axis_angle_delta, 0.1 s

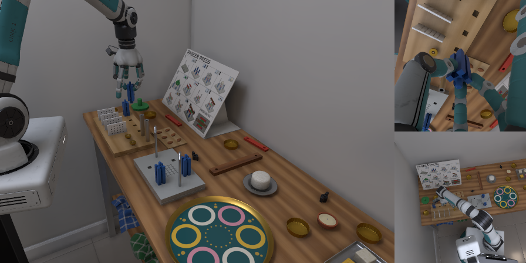R 376 437 1023, 0 1 -100, 98 -20 0, 22, tips 0 -19 146, 100 -32 140, 11 16 146, -11 16 146, -93 -30 143. Base. Camera 340 -638 1416, 24 84 -49, 96 -26 3

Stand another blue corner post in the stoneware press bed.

position: 0.5 -6.4 0.2; rotation: -0.05 0.00 -1.00 11.0; gripper: 0.8; thumb: 0.0 1.2 -0.6; index: 0.0 0.0 0.0; middle: -0.5 -0.9 -0.5; ring: 0.6 -1.0 -0.5; little: 0.3 0.1 0.2
base: 0.0 0.0 0.0
